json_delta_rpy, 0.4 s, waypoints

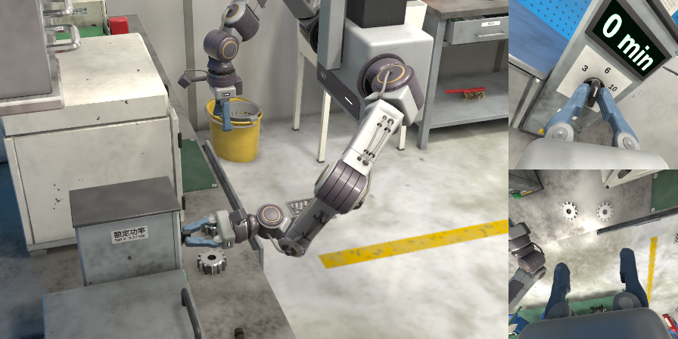R 368 6 1176, 0 0 -100, 0 -100 0, 72. L 501 233 1024, 100 1 0, 1 -93 38, 10. Base. Camera 697 1366 1865, -25 -82 -51, -96 29 0

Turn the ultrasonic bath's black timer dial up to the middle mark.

{"right": {"position": {"x": 0.3, "y": 0.0, "z": 0.2}}, "left": {"position": {"x": -0.1, "y": 0.4, "z": -0.4}, "rotation": {"roll": 22.0, "pitch": 0.2, "yaw": 0.0}, "grip": 0.00}, "base": {"forward": 0.2, "left": 0.1, "turn_left": 0.0}}
